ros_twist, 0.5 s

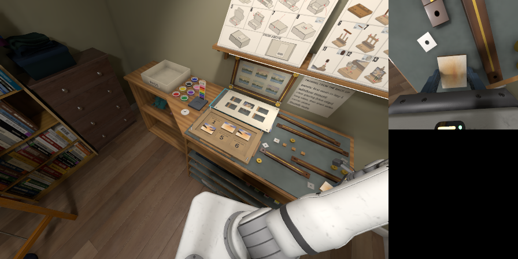R 356 -374 844, 0 0 -100, 80 -60 0, 57. Base. Camera -4 173 1526, 59 19 -78, 30 -95 0

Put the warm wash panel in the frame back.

twist: {linear: {x: 0.017, y: 0.040, z: 0.055}, angular: {x: 0.00, y: 0.00, z: 0.00}}
gripper: {position: 0.047}
cmd_vel: {linear: {x: 0.000, y: 0.000}, angular: {z: 0.000}}
